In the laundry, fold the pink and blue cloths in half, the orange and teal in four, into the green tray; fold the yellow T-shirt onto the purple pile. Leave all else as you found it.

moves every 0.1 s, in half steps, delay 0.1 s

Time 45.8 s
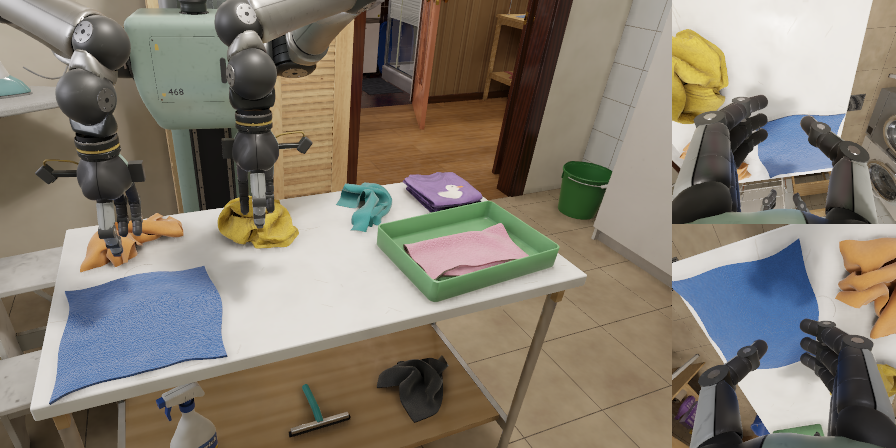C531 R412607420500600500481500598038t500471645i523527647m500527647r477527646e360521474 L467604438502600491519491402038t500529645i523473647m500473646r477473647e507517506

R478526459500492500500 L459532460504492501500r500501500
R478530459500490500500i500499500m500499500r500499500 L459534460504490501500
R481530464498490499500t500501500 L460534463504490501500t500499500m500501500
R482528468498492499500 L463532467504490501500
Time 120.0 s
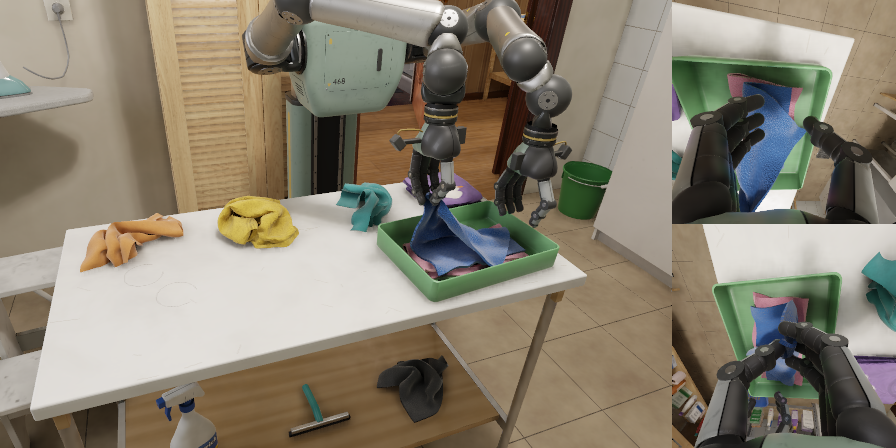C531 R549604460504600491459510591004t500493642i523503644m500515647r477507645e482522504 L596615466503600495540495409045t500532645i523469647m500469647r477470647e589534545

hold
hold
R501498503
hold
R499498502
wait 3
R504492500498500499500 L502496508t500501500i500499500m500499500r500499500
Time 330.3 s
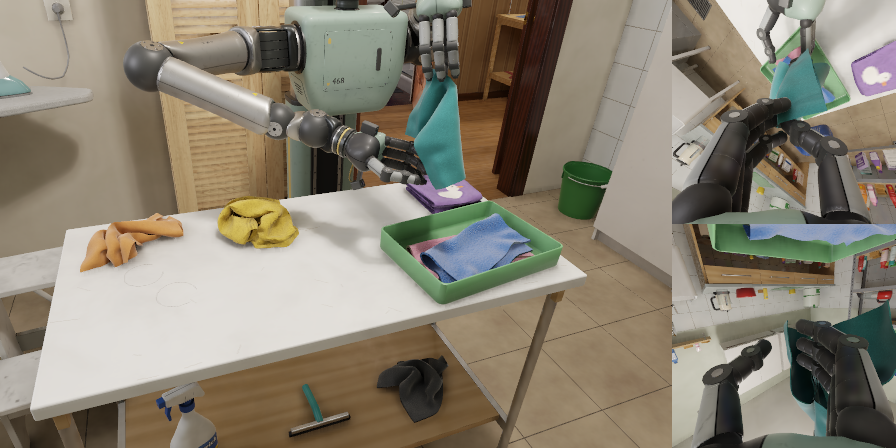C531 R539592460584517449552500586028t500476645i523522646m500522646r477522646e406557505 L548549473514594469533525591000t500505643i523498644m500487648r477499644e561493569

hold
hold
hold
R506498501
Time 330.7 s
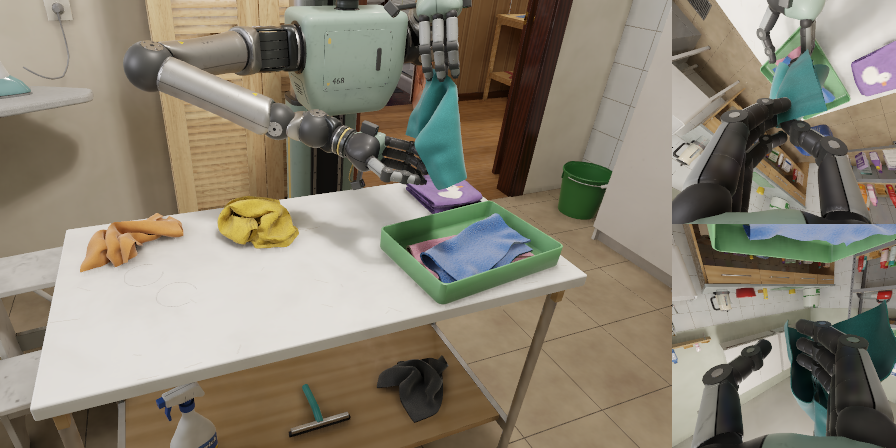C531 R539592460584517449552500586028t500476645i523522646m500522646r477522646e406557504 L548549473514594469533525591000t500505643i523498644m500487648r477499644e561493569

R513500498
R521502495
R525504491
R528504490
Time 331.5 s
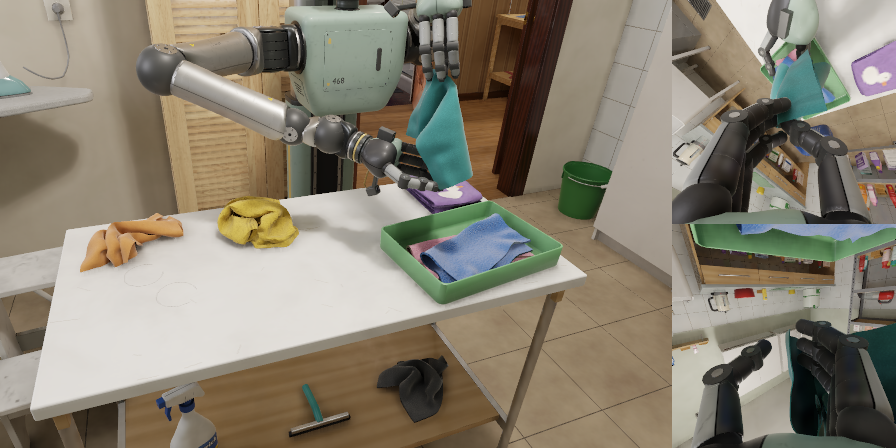C531 R548594456584517449552500586028t500476645i523522646m500522646r477522646e414557500 L548549473514594469533525591000t500505643i523498644m500487648r477499644e561493569

hold
hold
hold
hold
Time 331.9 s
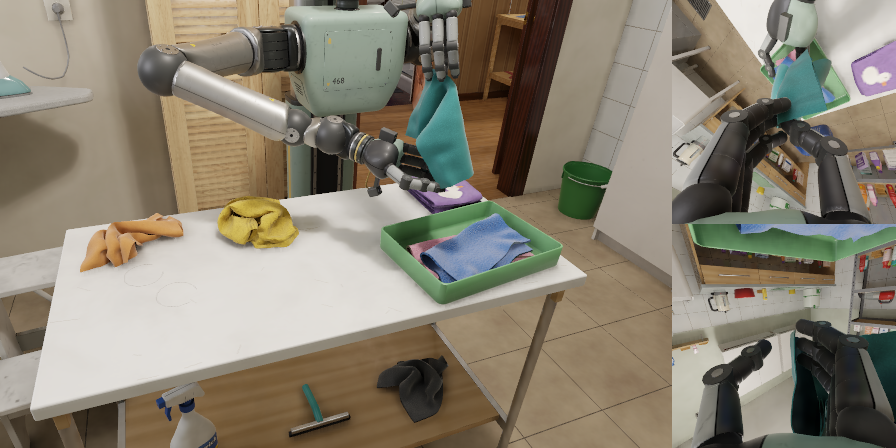C531 R548594456584517449552500586028t500476645i523522646m500522646r477522646e414557499 L548549473514594469533525591000t500505643i523498644m500487648r477499644e561493569

hold
Rt500502500i500499500m500498500r500498500
Rt500503500m500499500r500499500
Rt500500501i500500501m500500501r500500501
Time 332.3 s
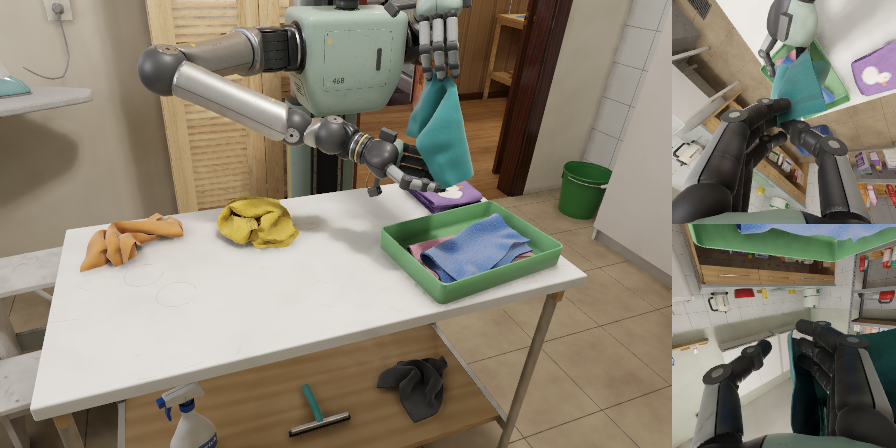C531 R548594456584517449552500586028t500476645i523522646m500522646r477522646e414557499 L548549473514594469533525591000t500505643i523498644m500487648r477499644e561493569

Rt500501500i500499500m500499500r500499500
Rt500505498i500497499m500497499r500497499
Rt500502500i500497500m500497500r500497500
Rt500502500i500499500m500499500r500499500
Rt500498501
Rt500501500i500499500m500499500r500499500
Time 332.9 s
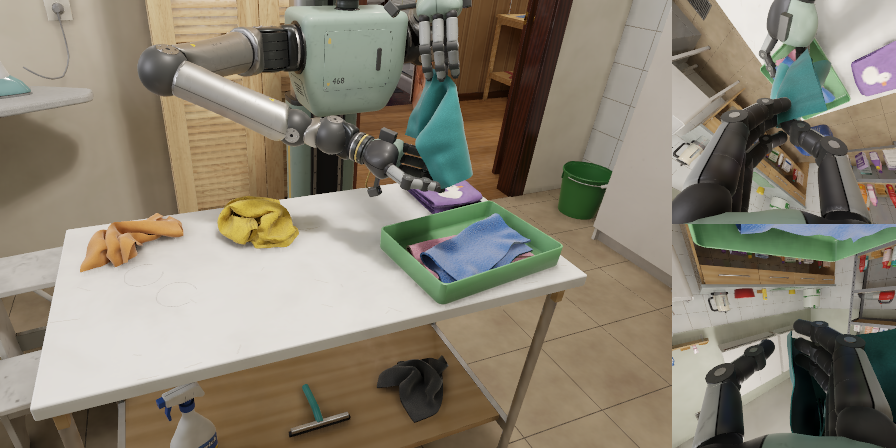C531 R548594456584517449552500586019t500482644i523518646m500518646r477518646e414557499 L548549473514594469533525591000t500505643i523498644m500487648r477499644e561493569

Rt500505498i500497499m500497499r500497499
Rt500502500i500498500m500498500r500498500
Rt500499500i500500501m500501500r500501500
Rt500503500i500498500m500499500r500499500
Rt500500501i500498500
Rt500501500m500499500r500499500
Rt500505498i500496499m500497499r500497499
Rt500501500i500499500m500499500r500499500
Rt500501500i500499500
Rt500505499i500497499m500498500r500498500
Rt500499501i500500501m500499500r500499500
Rt500501500i500499500
Rt500497502i500501501m500501501r500501501
Rt500501501i500498500m500498501r500498501
Rt500502499i500498499m500499500r500499500
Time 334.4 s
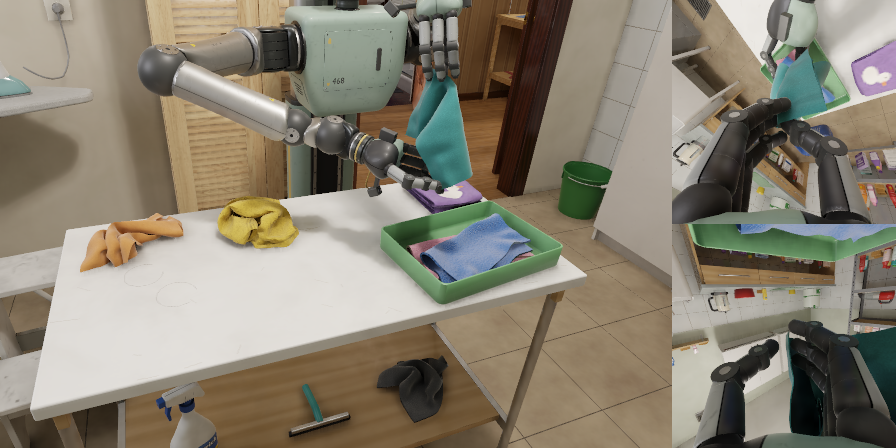C531 R548594456584517449552500586012t500485645i523514647m500515647r477515647e414557499 L548549473514594469533525591000t500505643i523498644m500487648r477499644e561493569

Rt500501500i500499500
Rt500501500m500499500r500499500
Rt500504499i500498500m500497500r500497500
Rt500501500i500498500m500499500r500499500
Rt500502500i500497500m500496500r500496500
Rt500503499i500498499m500498499r500498499
Rt500499501i500499500m500499500r500500501
Rr500501500
Rt500503499i500498500m500498500r500498500
Rt500501500i500499500m500499500r500498500
Rt500502499r500498500
Rt500499500
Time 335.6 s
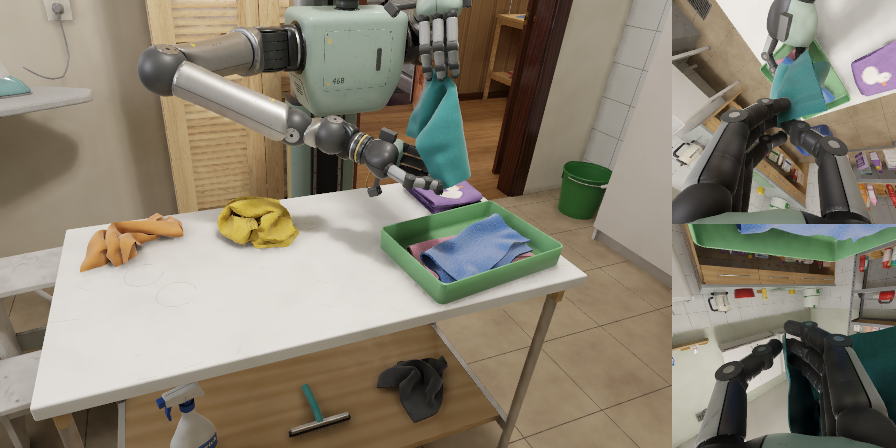C531 R548594456584517449552500586003t500489644i523509646m500510646r477510646e414557499 L548549473514594469533525591000t500505643i523498644m500487648r477499644e561493569

Rt500502501i500497500m500497500r500497500
Rt500503501i500496500m500496500r500495500
Ri500496500m500496500r500495500
Rt500505500i500495500m500495500r500495500
Rt500506500i500495500m500494500r500495500
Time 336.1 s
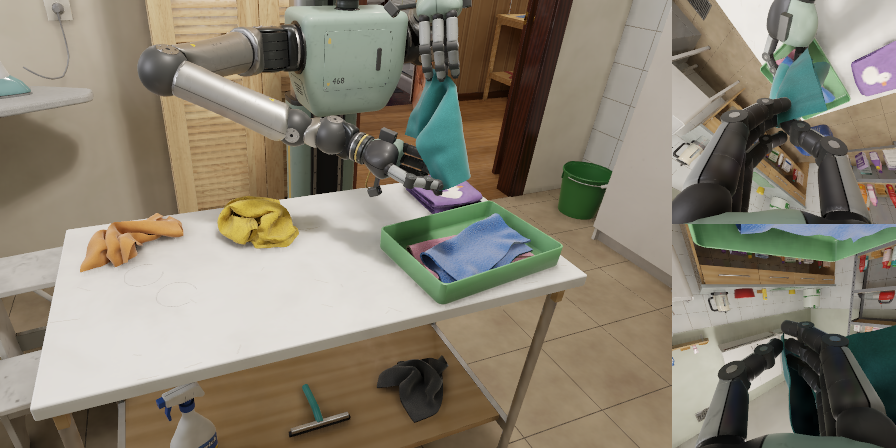C531 R548594456584517449552500586000t500490646i523506646m500508647r477505647e414557499 L548549473514594469533525591000t500505643i523498644m500487648r477499644e561493569

Rt500507499i500495500m500493499r500495500
Rt500506497i500499499m500495498r500498499
Rt500512494i500496498m500491496r500495498
Rt500517492i500494497m500488495r500494497
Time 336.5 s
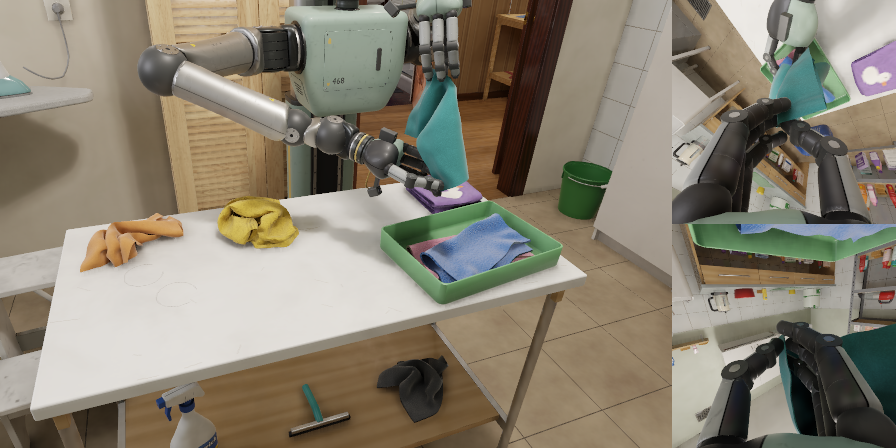C531 R548594456584517449552500586000t500491646i523501646m500509648r477501646e414557499 L548549473514594469533525591000t500505643i523498644m500487648r477499644e561493569

Rt500517492m500487495r500494497
hold
hold
Rr500499500
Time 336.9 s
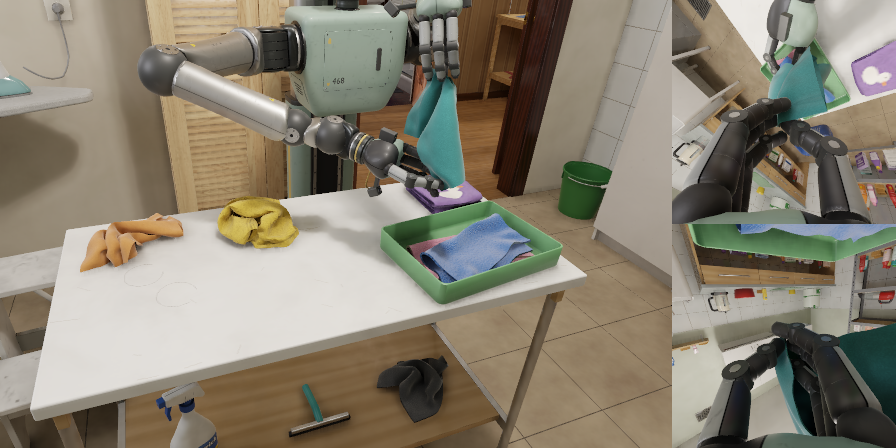C531 R548594456584517449552500586000t500493646i523496644m500510648r477495644e414557499 L548549473514594469533525591000t500505643i523498644m500487648r477499644e561493569

hold
hold
hold
hold
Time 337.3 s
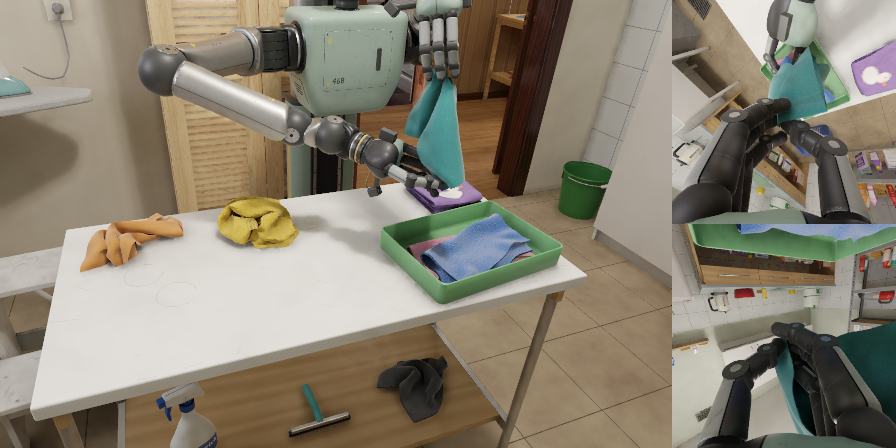C531 R548594456584517449552500586000t500493646i523495644m500510649r477495644e414557499 L548549473514594469533525591000t500505643i523498644m500487648r477499644e561493569

hold
hold
hold
hold
hold
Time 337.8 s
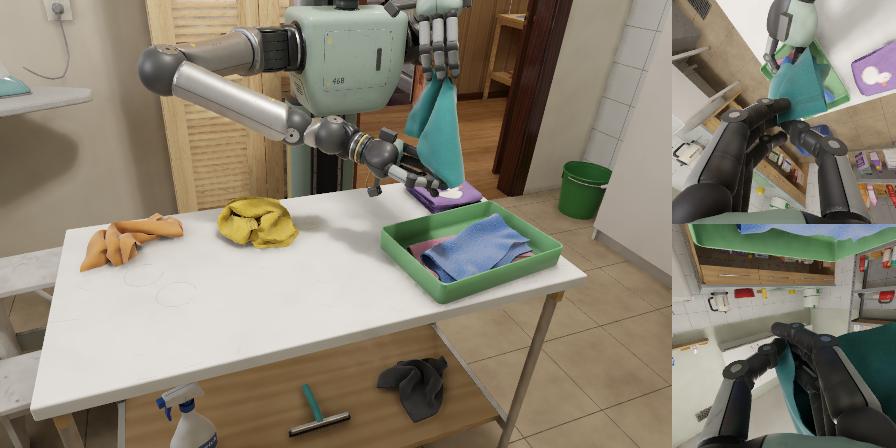C531 R548594456584517449552500586000t500494646i523495644m500511649r477495644e414557499 L548549473514594469533525591000t500505643i523498644m500487648r477499644e561493569

hold
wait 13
R501496503499500502500
R493494501497500505500 L503500504
R482490499494502511500 L503502506
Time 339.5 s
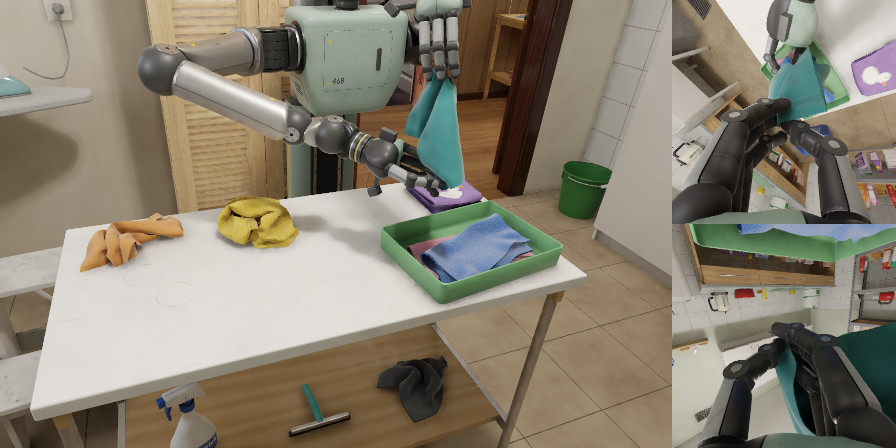C531 R548593456584518449552501586000t500494646i523495644m500511649r477495644e414557499 L548549473514594469533525591000t500505643i523498644m500487648r477499644e561493569

R470484500493502517500 L504504509
R462480500492502523500e476464519 L505506512
R462478500489502524500 L507506513
R463476501489502524500 L507508513
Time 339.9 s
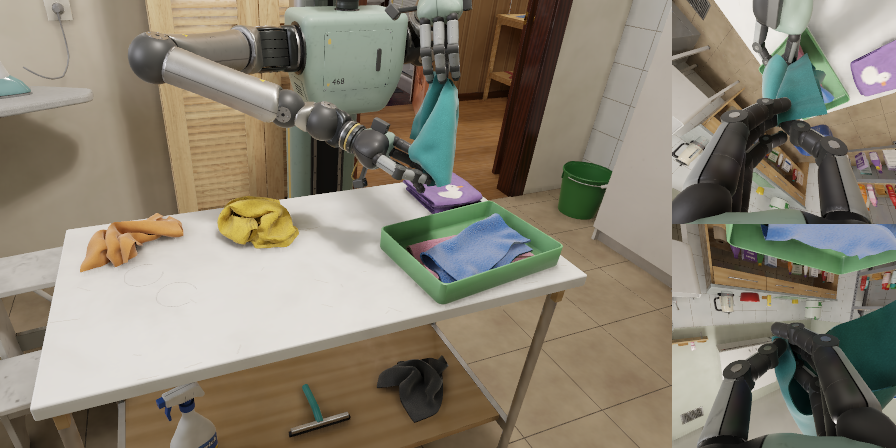C531 R542591455581525447552510585000t500494645i523495644m500511649r477495644e410552502 L549550474514594469533525591000t500505643i523498644m500487648r477499644e563493569

R465476502491502525500 L505508512
R467476503491502525500 L504508514
R469474504491502525500 L504508514
R470472505490502527500 L504508514
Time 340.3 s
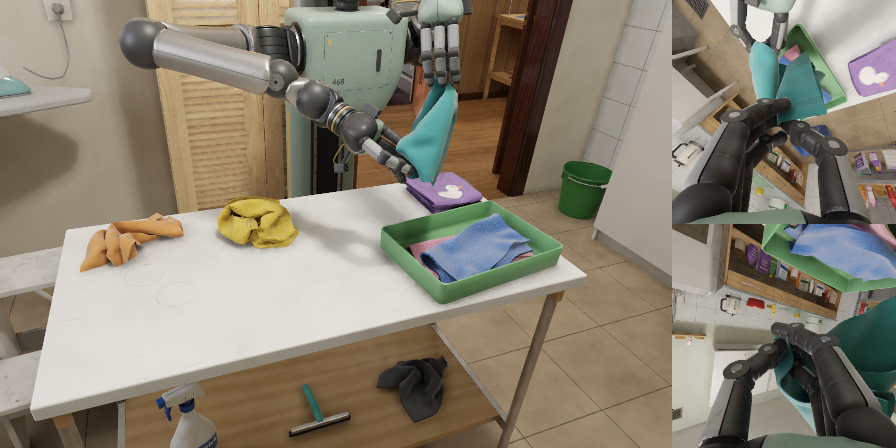C531 R532586455574536443550528582000t500495645i523495644m500511649r477495644e405546507 L550553477514594469533525591000t500505643i523498644m500487648r477499644e567493571

R473472508491500525500 L503508515500502500500
R476472507491498525500 L503508515500504500500
R476470507493496526500 L500508516502506501500
R476468510495496527500e504460509 L500508516504508502500
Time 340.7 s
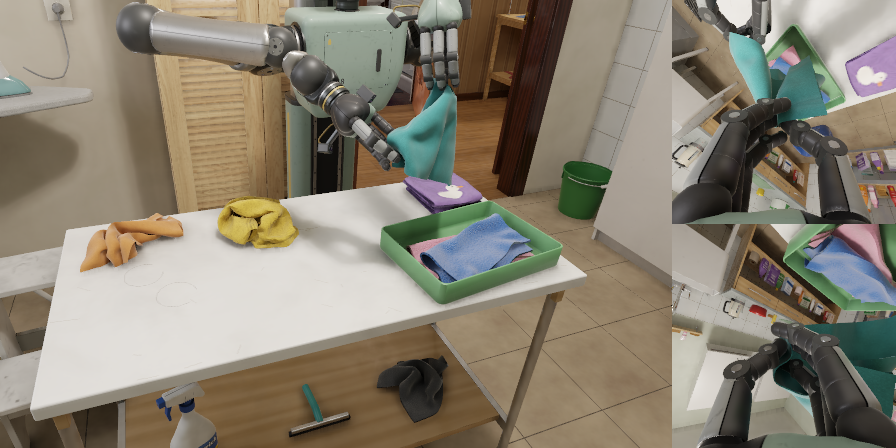C531 R526581456568544441544541580000t500495645i523495644m500512649r477495644e403540509 L550554479513594469535525590000t500505643i523498644m500487648r477499644e571492572

R475468512496496525500e506458510 L502510517503508504500
R476468515496494525500 L501510519503508504500
R478466515496494525500 L501508519504510502500
R478464515496496525500 L500508521504510502500
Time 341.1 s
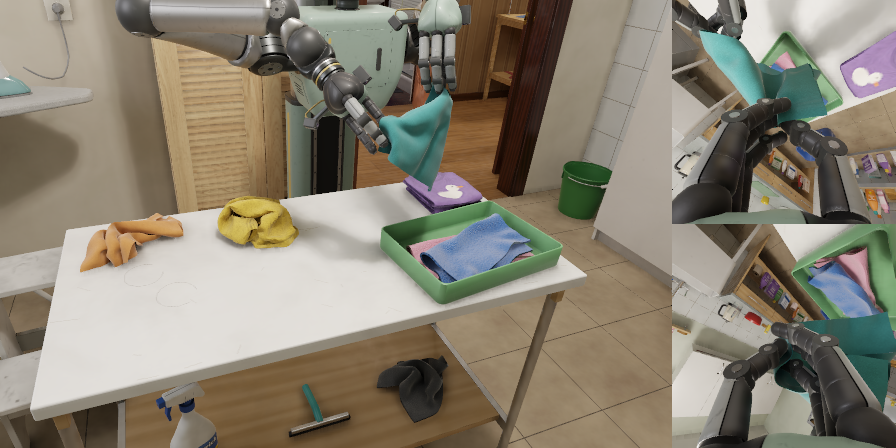C531 R520574458560555442530552580000t500495645i523495644m500512650r477495644e404532512 L550557482509595471541523588000t500505643i523498644m500487648r477499644e576491573

R477462517495496527500 L499510522503508504500
R481462519495494527500 L499510522503508504500
R484464521496494525500 L499510522504508502500
R485464524494496524500 L498510521502510501500
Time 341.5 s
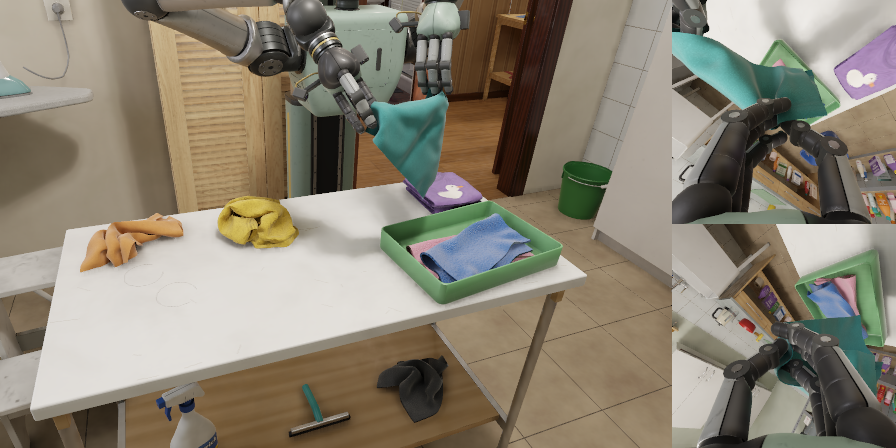C531 R515566462551564442516559579000t500496645i523495644m500512650r477495644e406524515 L549560487505596473546522586000t500505643i523498644m500487648r477499644e581491575

R487462525493494526500 L498510521502510501500
R492464528495494527500e528452515 L498512524503508504500
R494464528497494523500e529452518 L498512524504510505500
R496464532498492521500 L497514523502514505500
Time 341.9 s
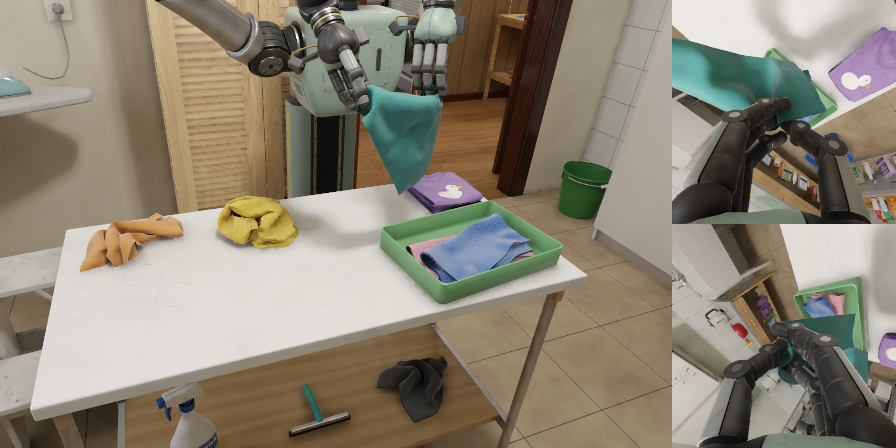C531 R512560466542569441503564577000t500496645i523495644m500512650r477495644e410515518 L548562490503597474551521583000t500505643i523498644m500487648r477499644e585492576

R497464535498492521500 L493514521501516507500
R501466537499492520500 L491516525503516506500
R503464540499490520500 L491516525503518506500e525506509
R503462545497490519500 L489516526501518507500
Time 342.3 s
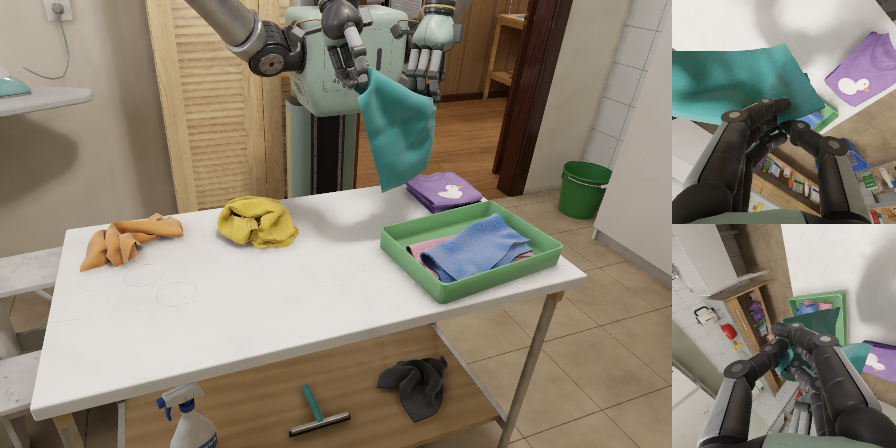C531 R511551475534575443486564575000t500496645i523495644m500512650r477495644e415506522 L546566496495597477561522576000t500505643i523498644m500487648r477499644e592493577

R506462548497492519500e528450540 L488516527501516507500
R508464548499492520500e529446547 L486518526501516507500
R510470541499492515500e527460535 L489514521502514505500
R506478531499494511500 L493510517503510504500
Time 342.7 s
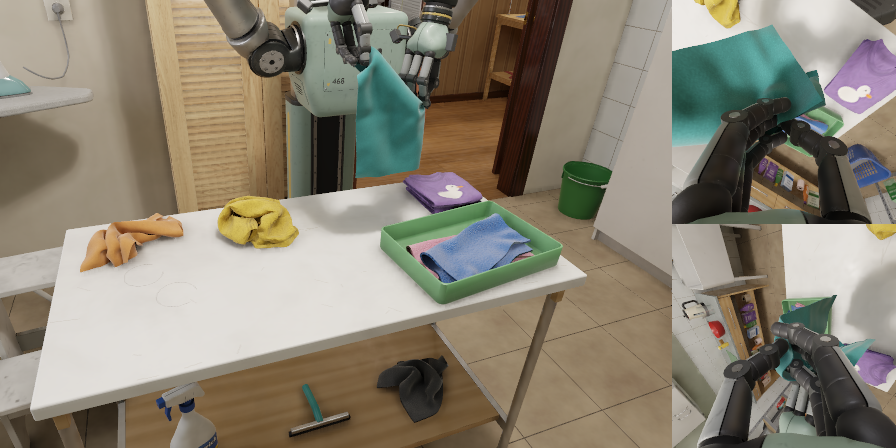C531 R512544484527578443472563573000t500496645i523495644m500512650r477495644e420496530 L543570501487597478569525569000t500505643i523498644m500487648r477499644e598495579

R503488515 L495506509501504503500
hold
hold
hold
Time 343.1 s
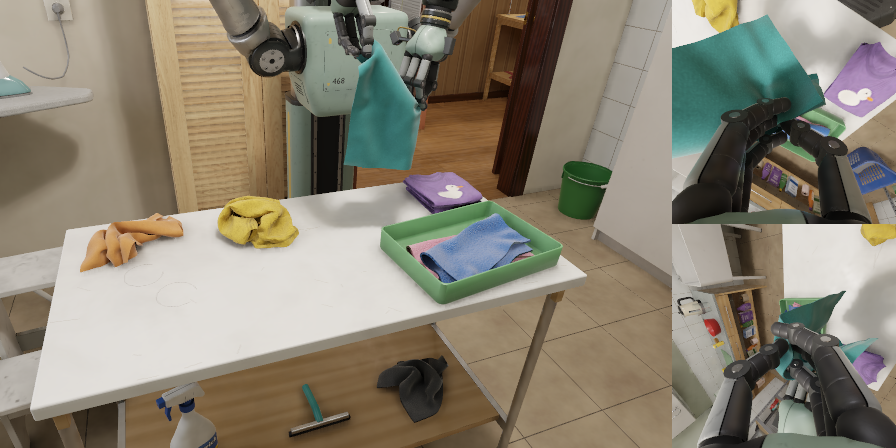C531 R513542487525579444468562572000t500496645i523495644m500512650r477495644e423493533 L542572502485597480570525567000t500505643i523498644m500487648r477499644e600496579

hold
hold
hold
hold
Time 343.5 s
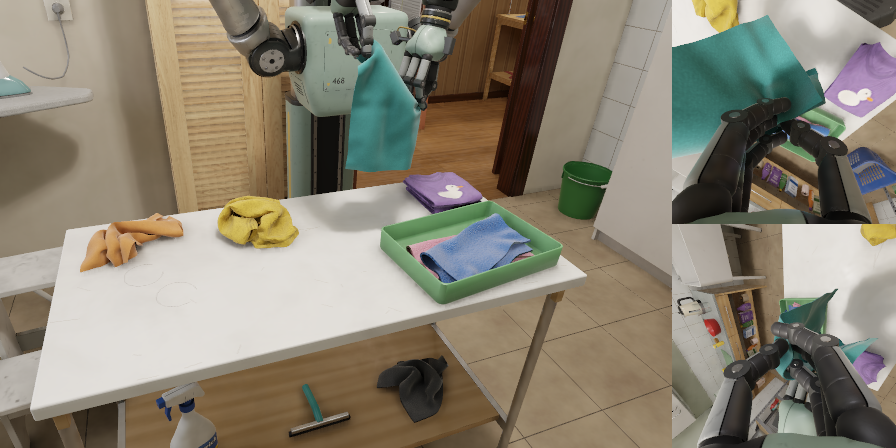C531 R513542487525579444468562572000t500496645i523495644m500512650r477495644e423493533 L542571502485597480570525567000t500505643i523498644m500487648r477499644e600496579

hold
hold
hold
hold
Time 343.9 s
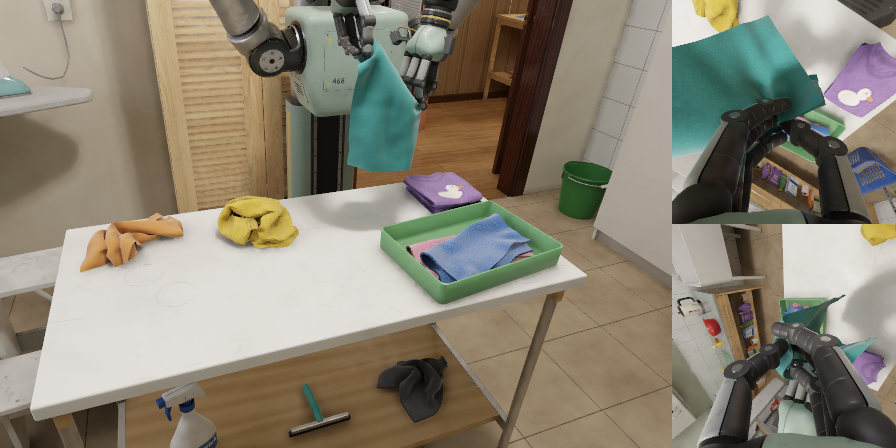C531 R513542487525579444469562572000t500496645i523495644m500512650r477495644e423493533 L542571502485597480570525567000t500505643i523498644m500487648r477499644e600496579

hold
hold
hold
hold
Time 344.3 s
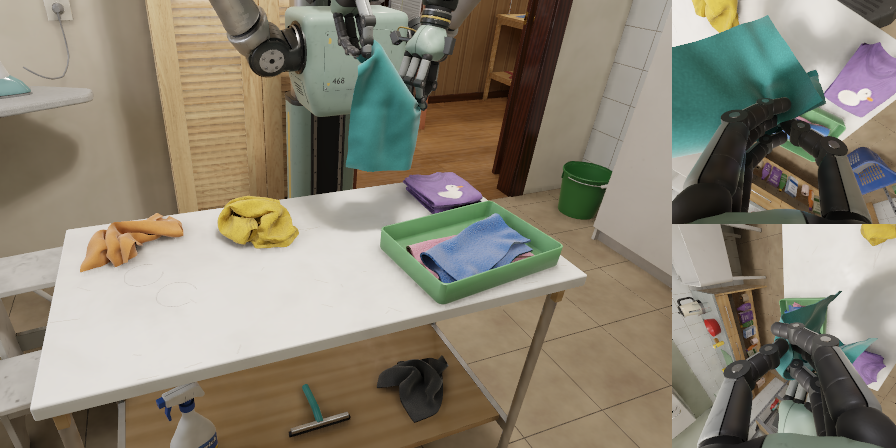C531 R513542487525579444469562572000t500496645i523495644m500512650r477495644e423493533 L542571502485597480570525567000t500505643i523498644m500487648r477499644e600496579

hold
hold
hold
hold
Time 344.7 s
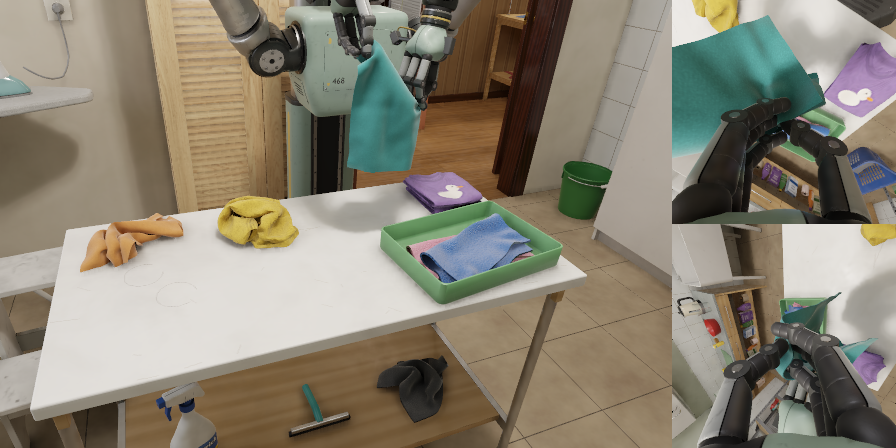C531 R513542487525579444469562572000t500496645i523495644m500512650r477495644e423493533 L542571502485597480570525567000t500505643i523498644m500487648r477499644e600496579

hold
hold
hold
hold
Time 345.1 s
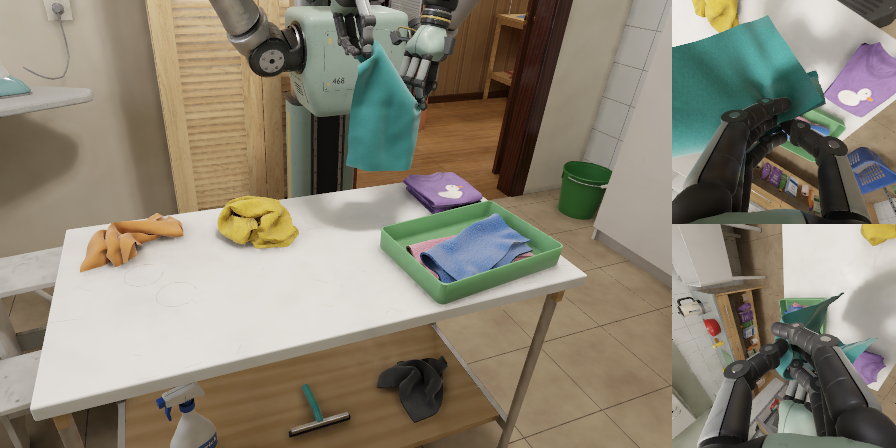C531 R513542487525579444469562572000t500496645i523495644m500512650r477495644e423493533 L542571502485597480570525567000t500505643i523498644m500487648r477499644e600496579

hold
hold
hold
L497502501
L491506500t500495498i500499501m500510497r500499501
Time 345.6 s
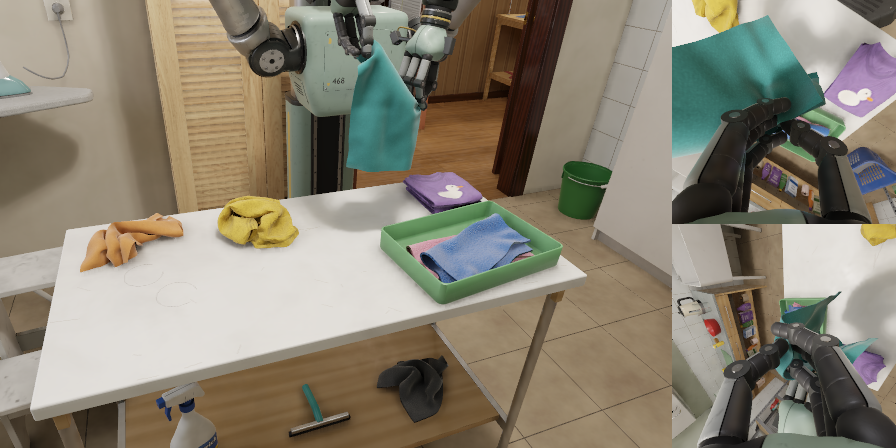C531 R513542487525579444469562572000t500496645i523495644m500512650r477495644e423493533 L542571502485597480570525567000t500505643i523498644m500487648r477499644e600496579

L488510498t500503500i500493502m500504498r500493502
L488512498t500506502i500493503m500504499
L490510497t500510502i500490502m500500499r500490502
L494506499t500507502i500496501m500501499r500496501
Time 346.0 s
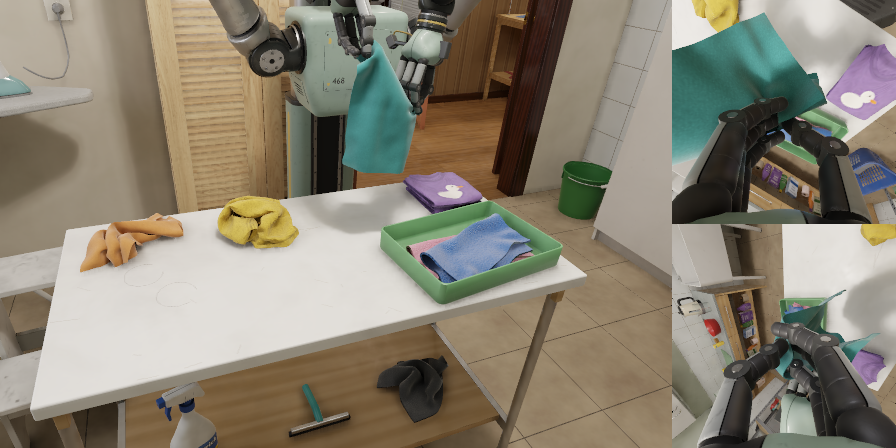C531 R513542487525579444469562572000t500496645i523495644m500512650r477495644e423493533 L540574501485597480570525567001t500507644i523494646m500488647r477494645e599497577

L497504501t500507501i500495500m500497499r500494501
L499502502t500502500i500499500m500499500r500498500
L499500502498502499500t500504500i500496500m500496500r500495500
L503498504497506501500t500501499i500498500m500498500r500498500
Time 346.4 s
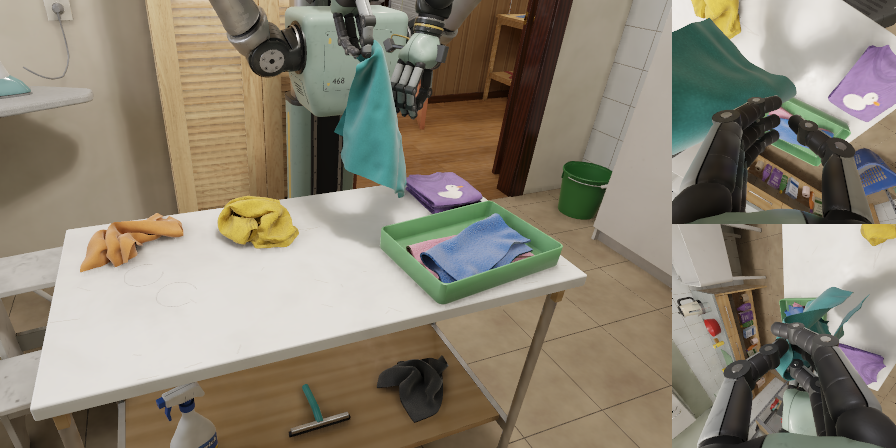C531 R513542487525579444469562572000t500496645i523495644m500512650r477495644e423493533 L539575501485597480570525567009t500515645i523488646m500488646r477488647e598498576

L510494510493516505500t500504500i500495500m500495500r500495500
L519490515489524508500t500501500i500498500m500498500r500499500
L529486518486528509500t500504500i500496500m500496500r500496500
L533486520486530509500t500502500i500498500m500499500r500499500
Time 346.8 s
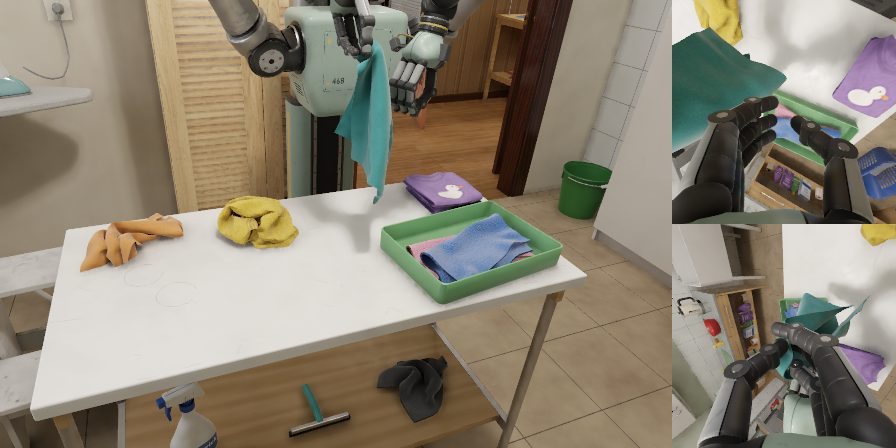C531 R513542487525579444469562572000t500496645i523495644m500512650r477495644e423493533 L541574502479595477576530557016t500517645i523484646m500484646r477484646e604499579

L528488520486530509500t500505500i500495500m500496500r500495500
L521492516487528507500t500507500i500493500m500493500r500493500e541514533
L514496512484526505500t500510500i500490500m500490500r500490500
L509498509478524502500
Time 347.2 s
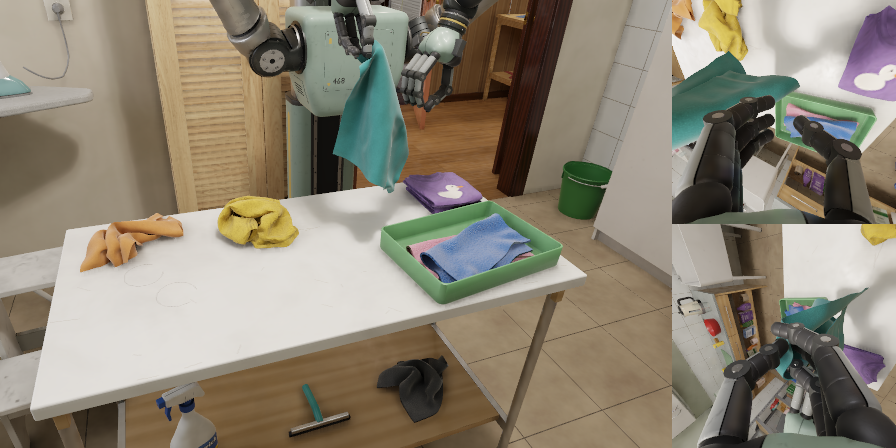C531 R513542487525579444468562572000t500496645i523495644m500512650r477495644e423493533 L546572505469591473584539538021t500520645i523481647m500481646r477481647e616502588

L506500510476524503500
L504500509476524503500t500503500
L505502507477524501500
L507504508478524502500
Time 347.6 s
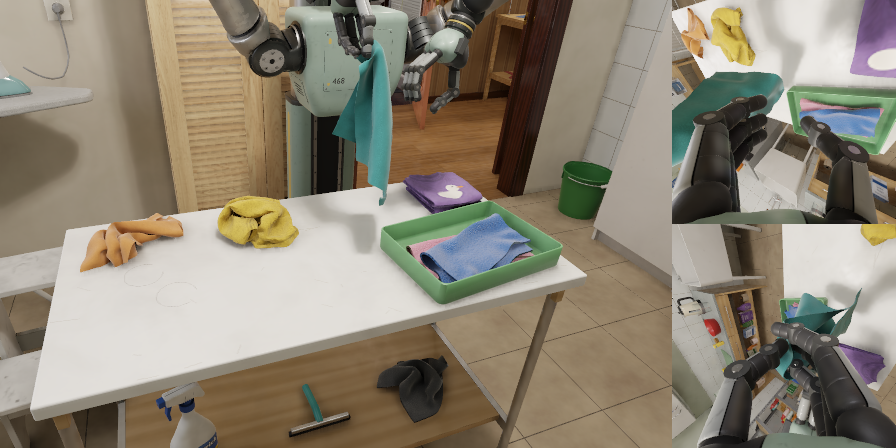C531 R513542487525579444468562572000t500496645i523495644m500512650r477495644e423493533 L548572507460585465588546511039t500529645i523472647m500473646r477473647e623506594

L505504507478524504500
L505504507476524503500
L504504509477524501500e524524522
L504506509477524501500e524524522
